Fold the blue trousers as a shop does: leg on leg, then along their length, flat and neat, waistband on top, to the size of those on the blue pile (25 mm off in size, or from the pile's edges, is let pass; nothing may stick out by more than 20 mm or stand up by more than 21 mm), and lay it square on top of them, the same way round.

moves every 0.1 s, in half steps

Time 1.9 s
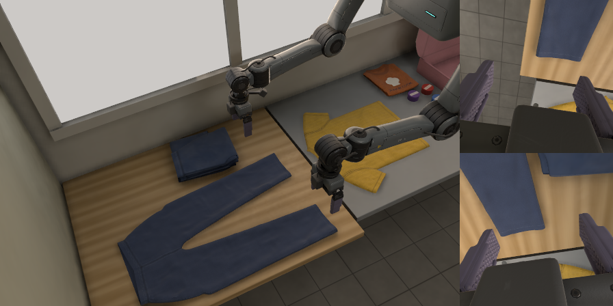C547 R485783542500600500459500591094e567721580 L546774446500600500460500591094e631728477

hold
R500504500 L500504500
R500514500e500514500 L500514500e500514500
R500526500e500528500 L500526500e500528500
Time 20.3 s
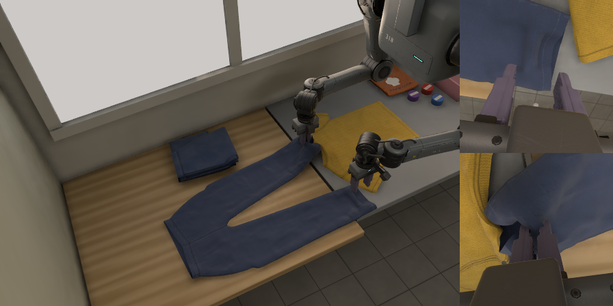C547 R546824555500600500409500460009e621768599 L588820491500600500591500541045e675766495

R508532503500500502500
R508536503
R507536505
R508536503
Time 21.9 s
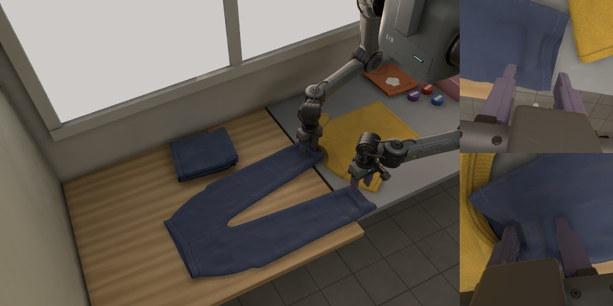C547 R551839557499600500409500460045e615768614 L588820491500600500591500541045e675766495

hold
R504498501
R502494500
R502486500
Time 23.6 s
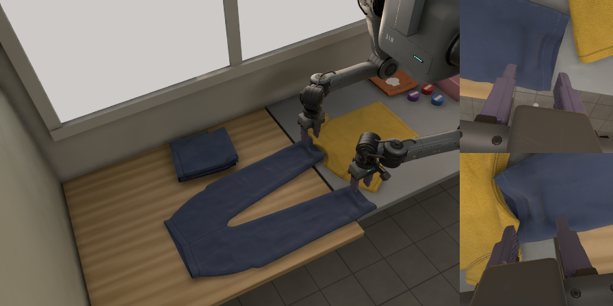C547 R552820557499600500409500460045e627766600 L588820491500600500591500541045e675766495

L486492472500486502500
L483488463499484504500
L481486459499482504500
L478486457501478504500
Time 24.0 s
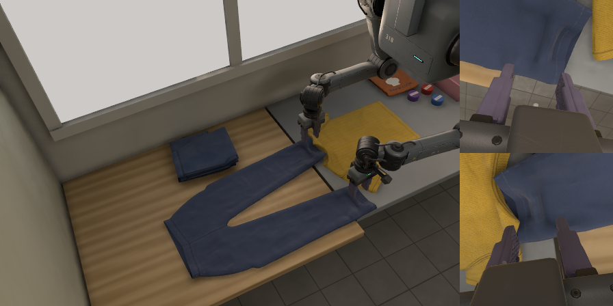C547 R552820557499600500409500460045e627766600 L584818484498600500586502552050e672767497

L476486452501476504500
L475486448499476504500
L473484444499474506500
L473484442499472506500
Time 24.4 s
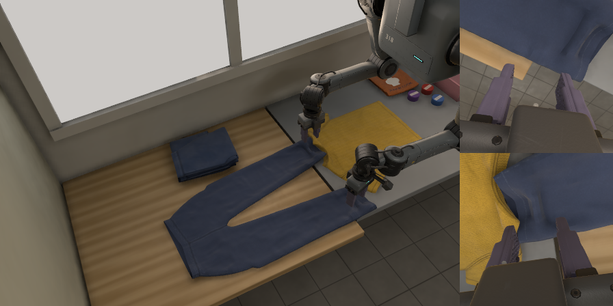C547 R552820557499600500409500460045e627766600 L579815472494600500574504567050e666768499

L472484440499472506500
L470482437499470504500
L470480436499468504500
L469480433499468506500
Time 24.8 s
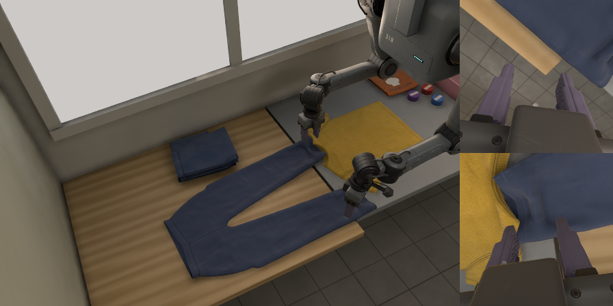C547 R552820557499600500409500460045e627766600 L572811458491600498556507582050e657769497

L469480431499468506500
L467480429499466506500
L465480429499466508500
L467480427499466508500
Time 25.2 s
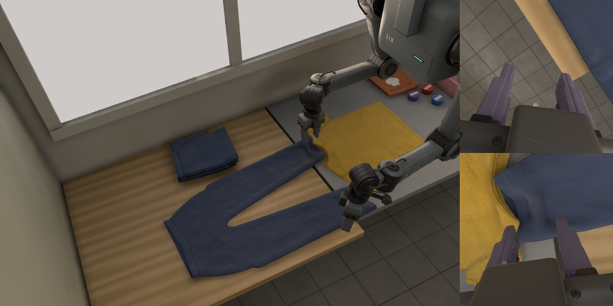C547 R552820557499600500409500460045e627766600 L565806443487599495533509594050e648769490

L467478427499466506500
L465478427499466506500
L466478425499464506500
L465478427499464506500
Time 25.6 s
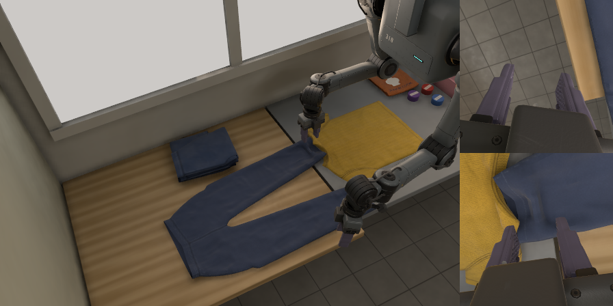C547 R552820557499600500409500460045e627766600 L557802427484598491506510599050e639768481

L466478425499464508500
L466478425499466508500
L468478425499466506500
L467478427499466506500
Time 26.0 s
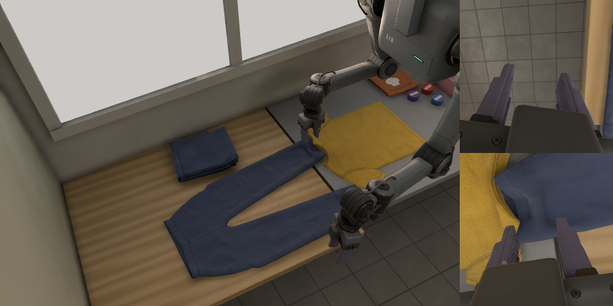C547 R552820557499600500409500460045e627766600 L550797410482597487479510597050e631765469

L467478429499466508500
L469480429499466508500
L471480432499466506500
L471480434501468506500
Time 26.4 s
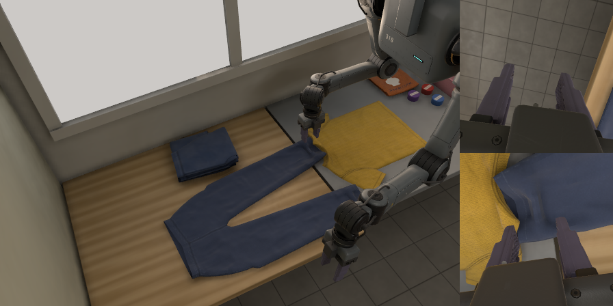C547 R552820557499600500409500460045e627766600 L543793394482597482454508588050e623759458

L471480434501470506500
L470482436499470506500
L472482438499472506500
L475482442499472506500
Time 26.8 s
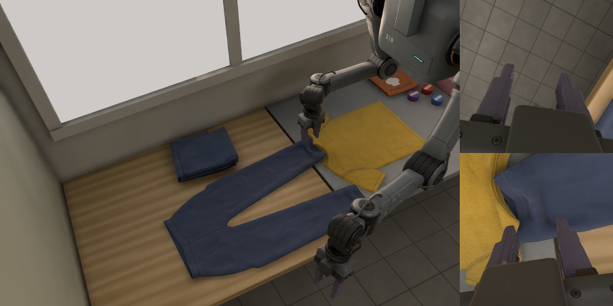C547 R552820557499600500409500460045e627766600 L536789380482596478435505576050e615751449

L475482444499472506500
L477484446499476504500
L476484450499478504500
L480486455499478504500
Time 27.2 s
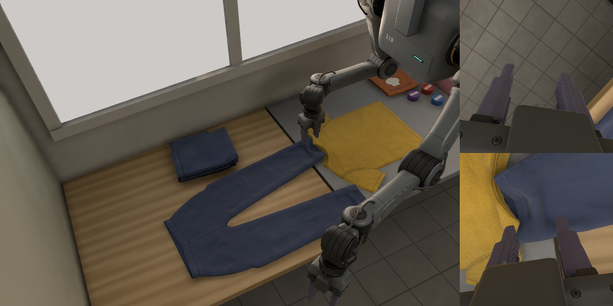C547 R552820557499600500409500460045e627766600 L531785368483595475421502561050e608741442

L481488457499480504500
L483490461499482504500
L486490468499484504500
L492492481500490502500
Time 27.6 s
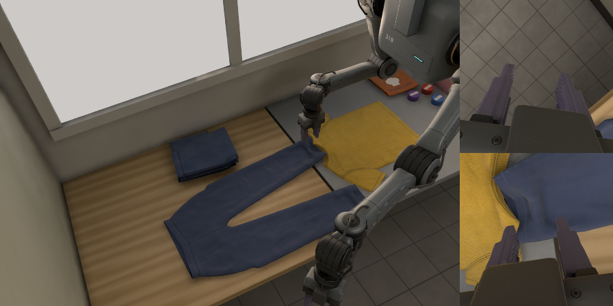C547 R552820557499600500409500460045e627766600 L527783359484595472413500550050e602730437

hold
hold
hold
R506494487498504500505
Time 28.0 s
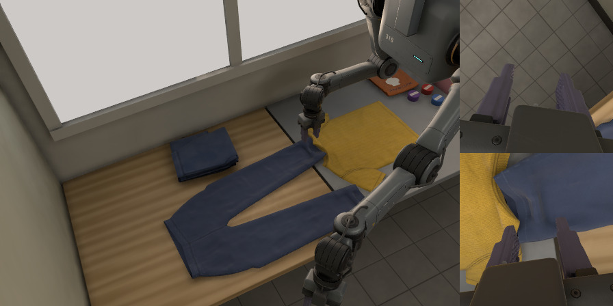C547 R552820557499600500409500460045e627766600 L527782359485595472412500548050e601729436

R512486471496508499500
R517484464494510499500
R517482462494512499500
R520480458494514499500
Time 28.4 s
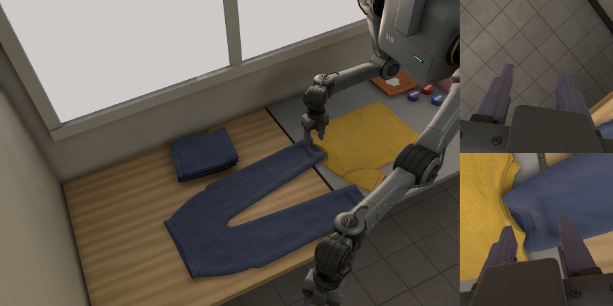C547 R555816550500600496406499467050e629766598 L527782359485595472412500548050e601729436

R522478453494514501500
R523476449494514501500
R523474449492516499500
R524474445490516499500
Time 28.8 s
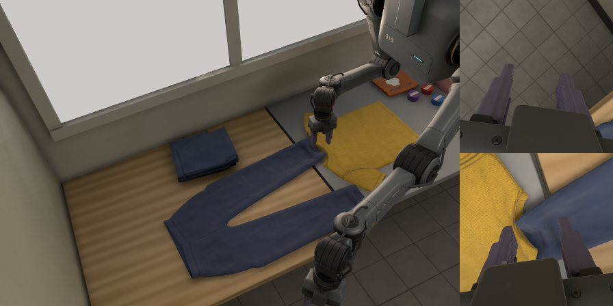C547 R560811539499600492403497478050e629766597 L527782359485595472412500548050e601729436

R528474441490516499500
R528472439492518501500
R528470439492518501500
R529470437490518499500
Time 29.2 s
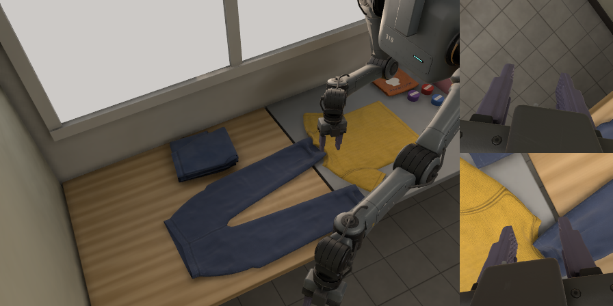C547 R566805526497599485400495491050e626767598 L527782359485595472412500548050e601729436

R529470437490518499500
R529470437490518499500
R527470437490518499500
R527470437490518499500
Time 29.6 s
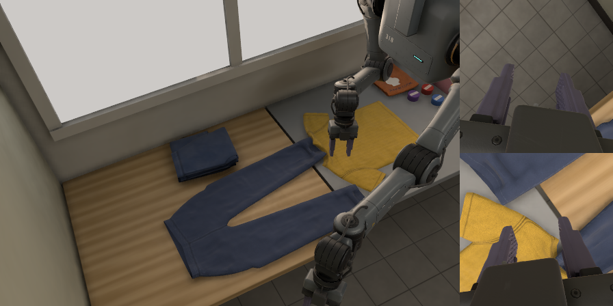C547 R572798512495598479400496506050e621768596 L527782359485595472412500548050e601729436

R529470437490518501500
R528472439490518501500
R526472443492516499500
R524472445492516499500
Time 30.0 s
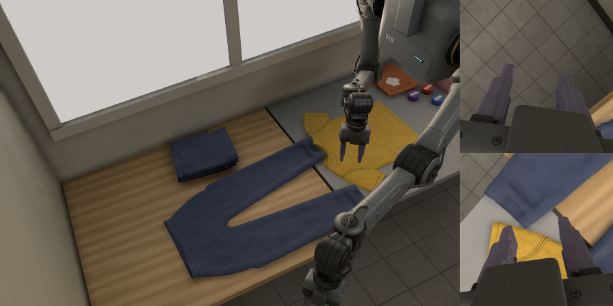C547 R578792498491596473402497520050e611769592 L527782359485595472412500548050e601729436

R524474445492516499500
R523476451492514499500
R522476453492514499500
R520478456492514499500
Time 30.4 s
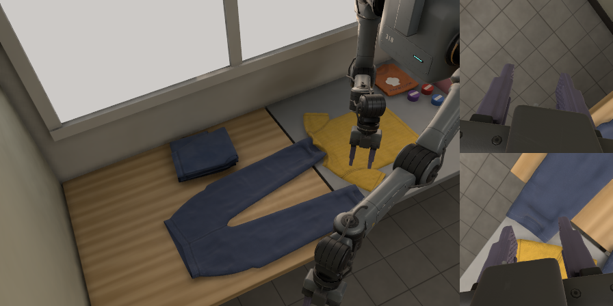C547 R584786487488594469405498531050e603769585 L527782359485595472412500548050e601729436

R517480460494512499500
R515482464494510499500
R514486470496508499500
R508492483
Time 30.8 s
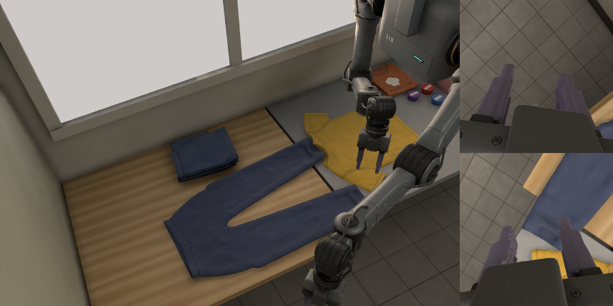C547 R587782479486593466408500539050e598767579 L527782359485595472412500548050e601729436

hold
hold
hold
hold
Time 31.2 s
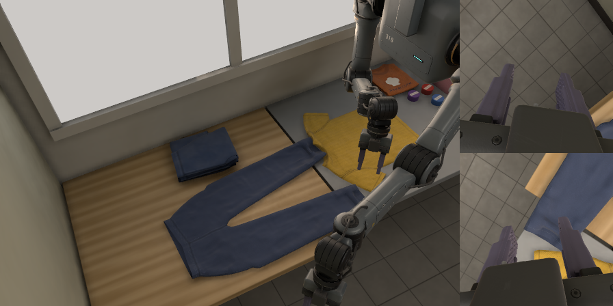C547 R587782478486593466408500539050e598767579 L527782359485595472412500548050e601729436

B499504494
B497511483
L500500498 B496518471
B494525460
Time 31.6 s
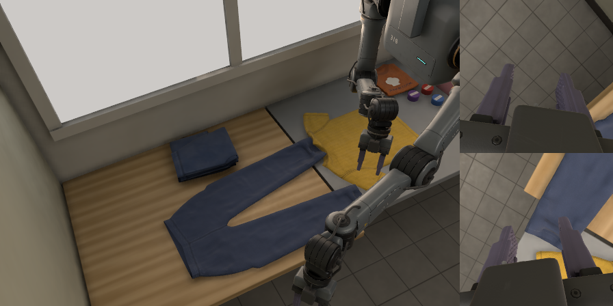C547 R587782477484593467411500545050e603767577 L519782361483595473416500554050e599729435

B493531450
B492537442
B492542435
B491545429
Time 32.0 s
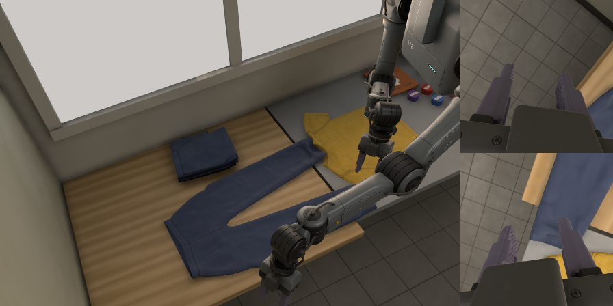C547 R584782473478593471421500561050e618767570 L496782372478595477427500568050e589729430

B491547425
B491548424
B491548424
B491546427
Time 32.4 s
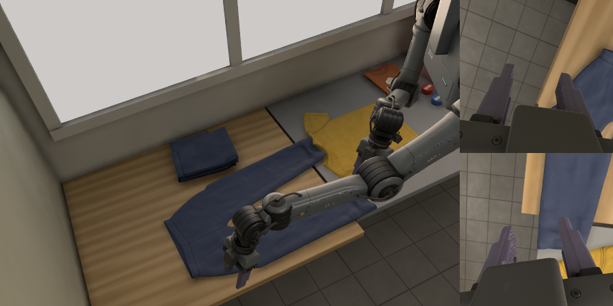C547 R580782470472593477437500578050e635767556 L471782392474595482445500583050e575729426

B491543431
B492540437
B493535444
B494529454
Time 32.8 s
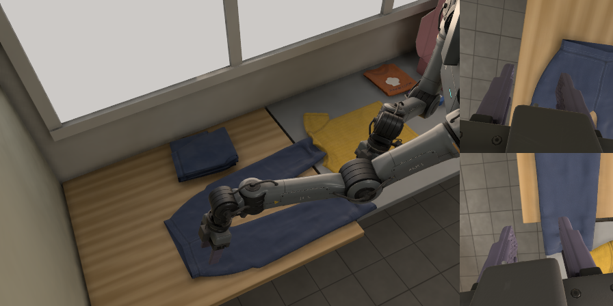C547 R576782467468593482452500588050e647767541 L455782411471595487461500592050e562729426

B495522464
B496515475
B498508487
hold
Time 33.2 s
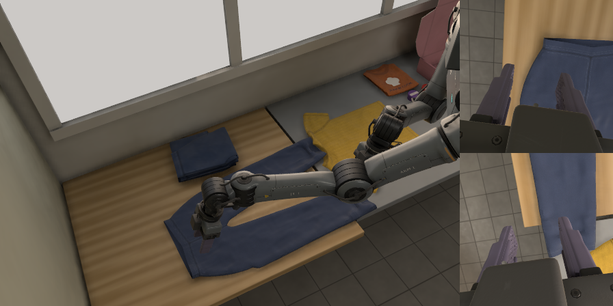C547 R575782467467593485458500591050e651767534 L450782419470595489468500595050e557729426

hold
hold
hold
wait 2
R500502500 L500502500
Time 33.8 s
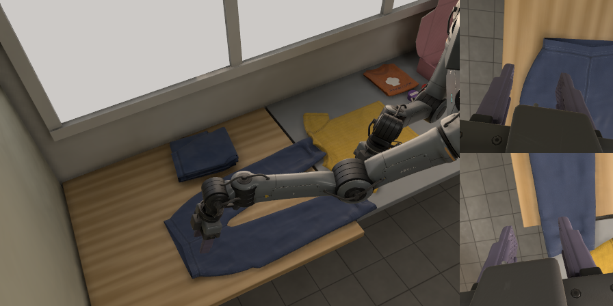C547 R575782467467593485458500591050e651767534 L450782419470595490467500595050e557729426

R500510500e500510500 L500510500e500510500
R500522500e500524500 L500522500e500524500
R500534500e499536498 L500534500e500536500
R500542500e500540500 L500542500e500540500
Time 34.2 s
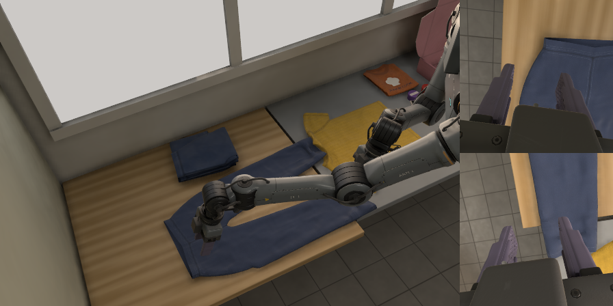C547 R575787467467593485458500591050e651772534 L450787419470595490467500595050e557733426

R500550500e501542504 L500550500e500540500
R500548500e501540504 L500548500e500540500
R500542500e501540502 L500542500e500540500
R500540500e500540500 L500540500e500540500
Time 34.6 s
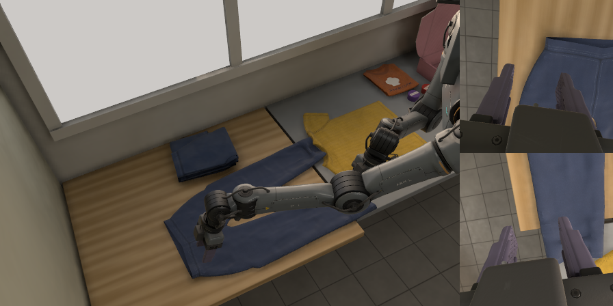C547 R575797467467593485458500591050e651781535 L450797419470595490467500595050e557742426

R500540500e500540500 L500540500e500540500
R500540500e500540500 L500542500e500540500
R500538500e500540500 L500540500e500540500
R500538500e500540500 L500538500e500540500
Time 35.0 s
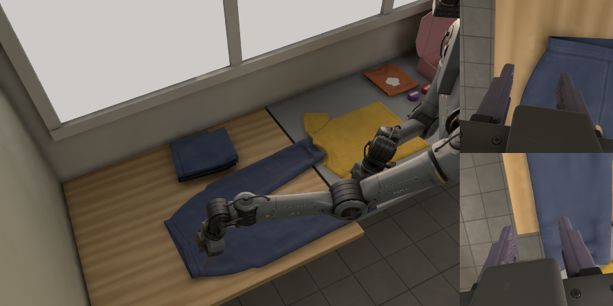C547 R575806467467593485458500591050e651790535 L450807419470595490467500595050e557751426

R500540500e500540500 L500540500e500540500
R500538500e499540498 L500538500e500540500
R500540500e500540500 L500540500e500540500
R500540500e500540500 L500538500e500540500
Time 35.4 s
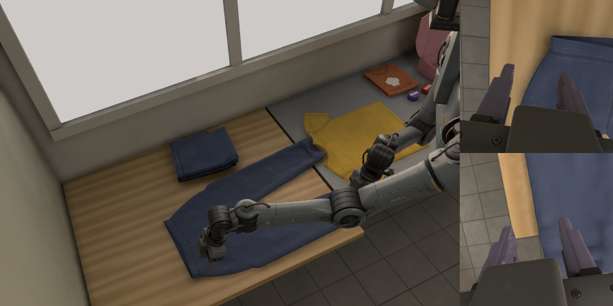C547 R575815467467593485458500591050e651799535 L450815419470595490467500595050e557760426

R500538500e500540500 L500538500e500540500
R500538500e499540498 L500540500e500540500
R500540500e500540500 L500540500e500540500
R500538500e501540497 L500538500e500540500
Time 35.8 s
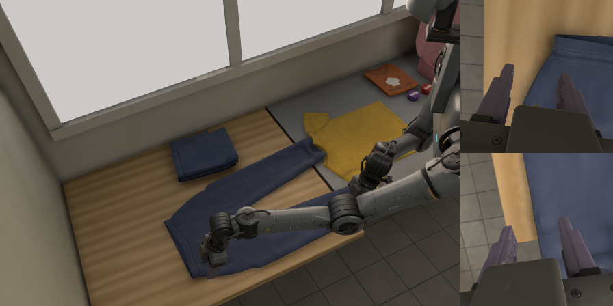C547 R575824467467593485458500591050e651807535 L450824419470595490467500595050e557769426

R500530500e500540493 L500530500e500542500
R500518500e500530493 L500518500e500532500
R500508500
hold
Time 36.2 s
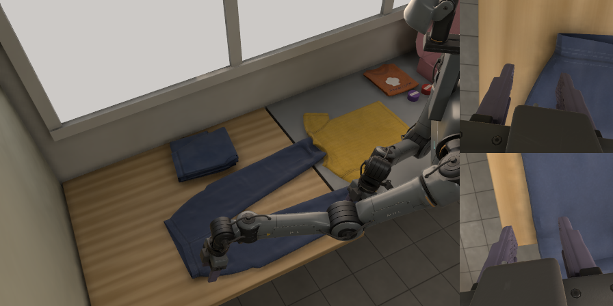C547 R575828467467593484458500591050e651814534 L450829419470595490467500595050e557775426

hold
hold
hold
L500502500
R498504501 L497506502
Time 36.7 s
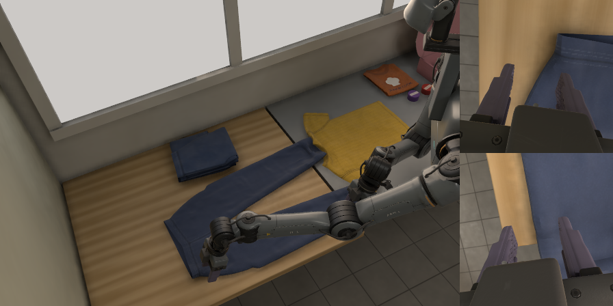C547 R575828467467593485458500591050e651813534 L450829419470595490467500595050e557775426

R498508501 L496508505
R497510502502500499500 L495508506501502502500
R497508502 L495510506
R498508501503502501500 L495508506501502502500
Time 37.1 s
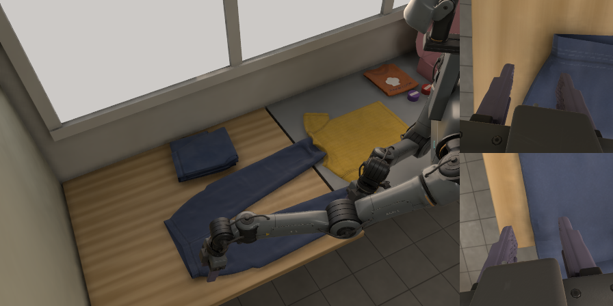C547 R574830467467593485458500591050e650813535 L449831420469595490468499595050e556774427

R499508503 L495508506
R498510504 L495508506
R497510502502500499500 L495508506501500502500
R497508502 L493508505501502502500
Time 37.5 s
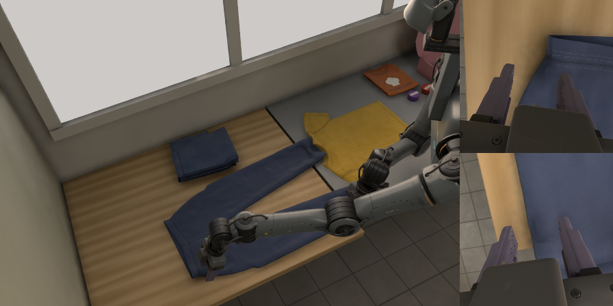C547 R574832468467594487459498591050e649813536 L448832421468594491469498595050e555772428

R498508501 L496510505503502501500
R498508501503500501500 L495508506
R498508501 L495508506
R497508502 L493506505501502502500
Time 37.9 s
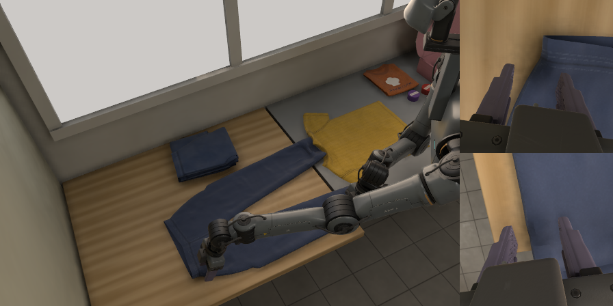C547 R574834468467594488459497591050e648813537 L447834422468594493470497595050e554769428

R497510502502502499500 L493508505
R499510503 L496510505
R498508501 L495508506501502502500
R498508501 L497510502
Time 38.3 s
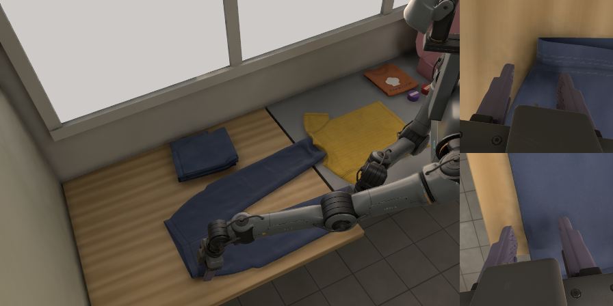C547 R573836469467594489460496591050e648813538 L445836424467594494471496596050e552766429

R500510500 L500508500
R500510500 L502508499
R500508500 L500510500
R500508500 L500510500
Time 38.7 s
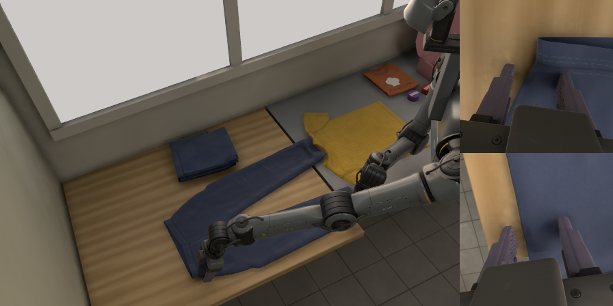C547 R573838469467594489460496591050e648813539 L446838424467594494471496596050e552765428

R500510500 L500508500
R500510500 L500508500
R500508500 L500508500
R500508500 L500508500e497492495
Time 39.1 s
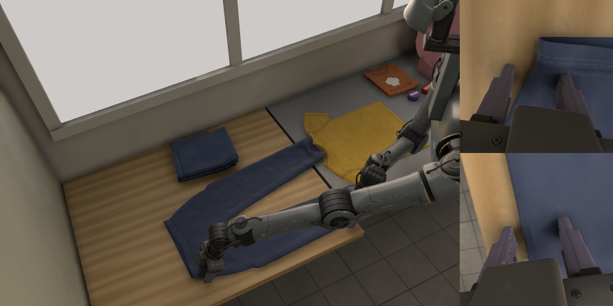C547 R573840469467594489460496591050e647813540 L445840424467594494471496596050e550761428

R500500500 L500500500e500502500
Le502504503
hold
hold
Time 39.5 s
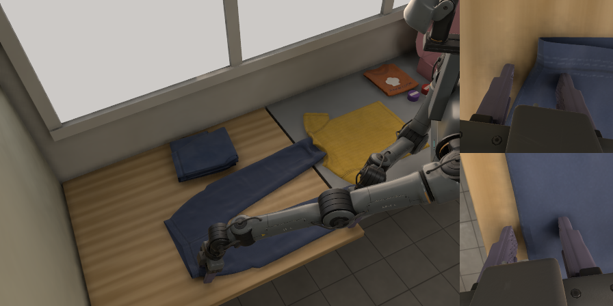C547 R573839469467594490460496591050e647813539 L445839423467594494471496596050e550762428

hold
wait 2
R500502500 L500502500
R500504500 L500504500
R500508500 L500506500
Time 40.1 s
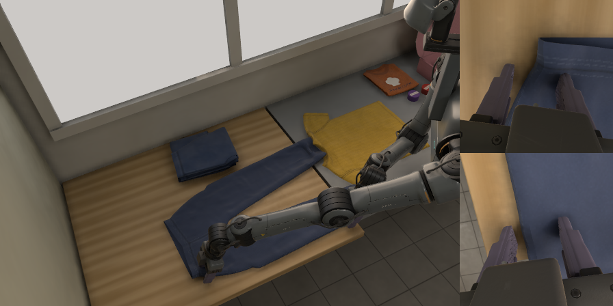C547 R573840469467594490460496591050e647813540 L445840424467594494471496596050e550760428

R501510502
hold
R501508502500500500495 L503506501500500500494
L501506502
R499506506502500499489 L501504504499500503489
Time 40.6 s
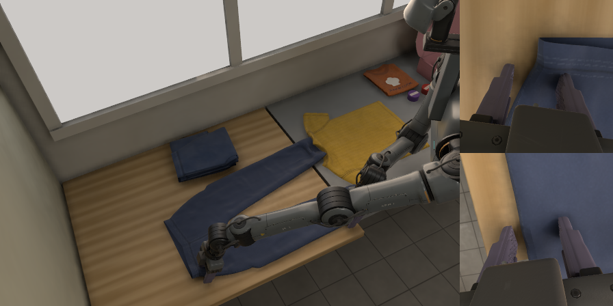C547 R573840469467594489460496591050e648813540 L445840424467594494471496596050e549759428

L499504506
R499506506500500500493 L500504507498500501483
R497506507 L501504504
R501508504499500498495 L501506502500500500493
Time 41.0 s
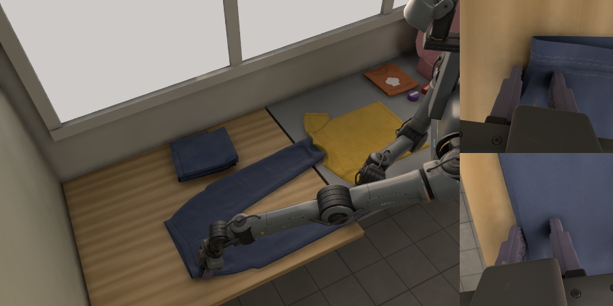C547 R572840470467594490460495591032e647812541 L445839425465594493471496596033e550758429

R500506507 L501506504
R500506507500500500494 L502506503498498501495
L502506506
R502508506500500500495 L503506505498500501494
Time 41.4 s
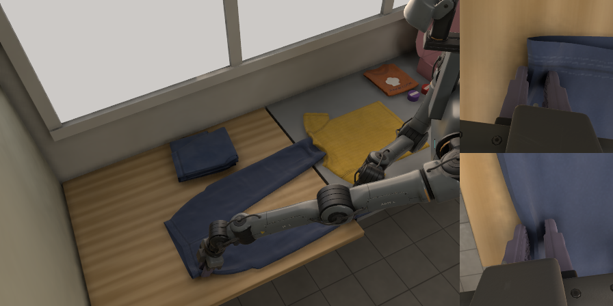C547 R572839471467594490460496591021e648812541 L444839426464593493470496595021e550758429

R500508507 L501506504
R500508507499500498494 L502506503498500501495
R500508507 L503506505
R502508506502500499496 L505506504498500501496
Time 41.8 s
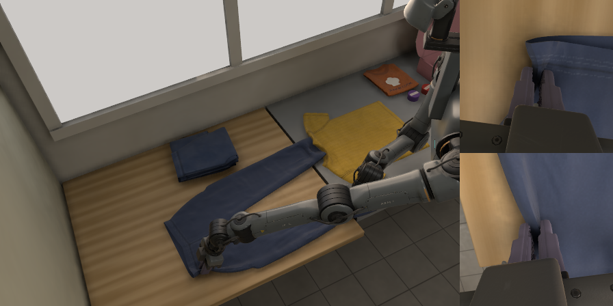C547 R571839472467594489460496591011e649812541 L444839427464593492471496595011e550758430

R502506506502500499500 L502506503
hold
L504506502499500503500
hold
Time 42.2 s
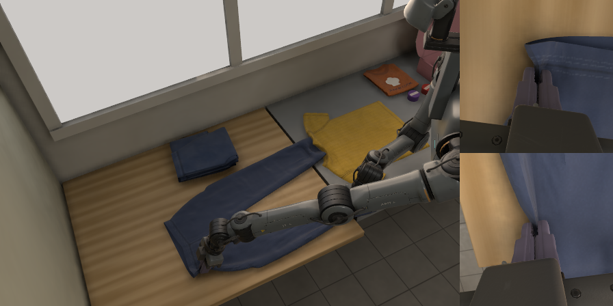C547 R571839472467594489460496591005e649812541 L444839427463592492471496596006e551763430

hold
hold
hold
R502500503498500501500 L503504501
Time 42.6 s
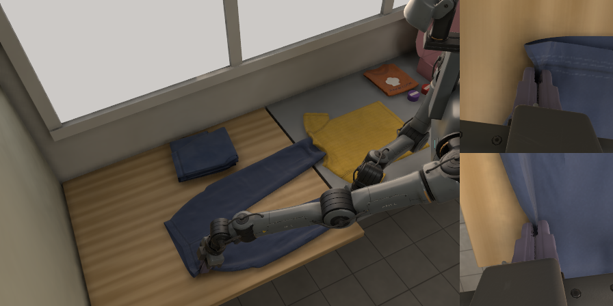C547 R571839472467594489460496591005e649812541 L444839427462592492471496596006e552765430

R501490504498500504500 L504498502498500501500
R500482507498500504495 L504492502
R498474508496500505500 L502488503498498501500
R496468508495500506500 L497484502497498502500
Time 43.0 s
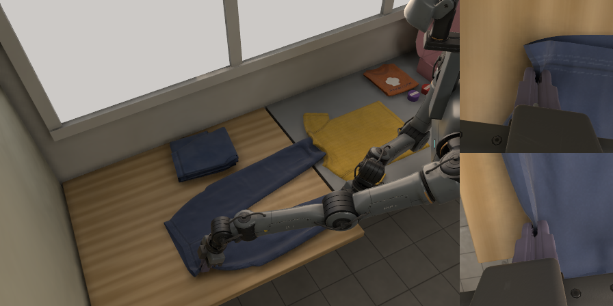C547 R571836474464592487460497592004e650813543 L444838428462592491470497595005e554768431

R492466510494500509500 L497484502497500502495
R492464513494500509500 L498482504497500502500
R493460515494498509500 L496480505497498502500
R493458515494498509500 L495478506495498503500
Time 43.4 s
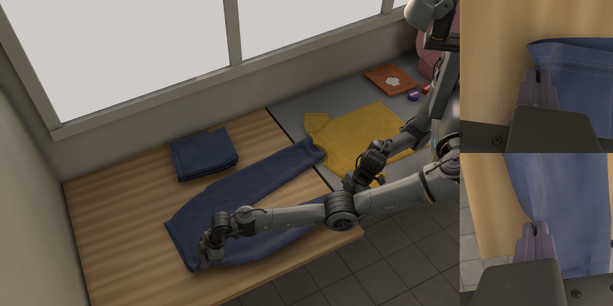C547 R569827476458589483459499591003e652813544 L444834429460591488469499595003e555770431

R490458517492500510500 L495476506
R488458518492500510500 L498478508498498504500
R488458521495500511500 L497478509499498506500
R489458522497500509500 L495482511498498504500
